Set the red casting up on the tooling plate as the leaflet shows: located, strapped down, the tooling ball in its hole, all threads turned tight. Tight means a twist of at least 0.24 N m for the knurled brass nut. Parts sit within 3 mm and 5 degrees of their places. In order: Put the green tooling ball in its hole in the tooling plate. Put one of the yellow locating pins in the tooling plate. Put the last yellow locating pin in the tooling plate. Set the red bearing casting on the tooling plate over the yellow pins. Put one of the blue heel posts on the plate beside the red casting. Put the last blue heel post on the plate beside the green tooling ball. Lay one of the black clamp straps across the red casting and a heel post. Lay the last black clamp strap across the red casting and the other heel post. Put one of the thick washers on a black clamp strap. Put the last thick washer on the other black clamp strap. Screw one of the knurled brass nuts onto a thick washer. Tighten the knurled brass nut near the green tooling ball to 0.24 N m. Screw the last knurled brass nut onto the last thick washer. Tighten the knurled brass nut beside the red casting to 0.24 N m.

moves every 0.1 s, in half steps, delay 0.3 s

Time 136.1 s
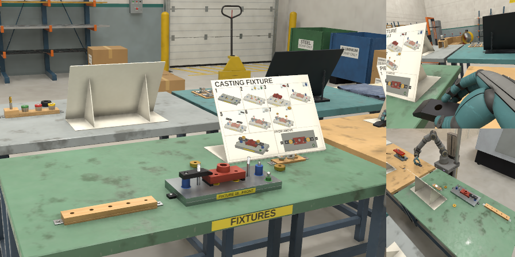C516 R680613681426560469455491589022t512521604i520554605m505558605e703541618

hold
R503498497
hold
hold
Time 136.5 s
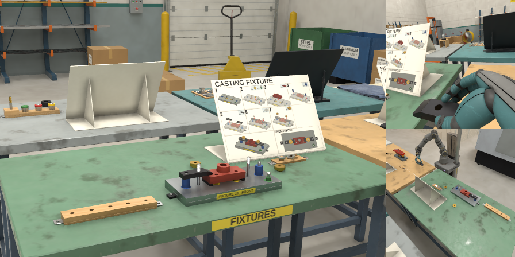C516 R684613676426560468455491589022t512521604i520554605m505558605e705539615

hold
B500501500
B500506500
B499514500
B499521500
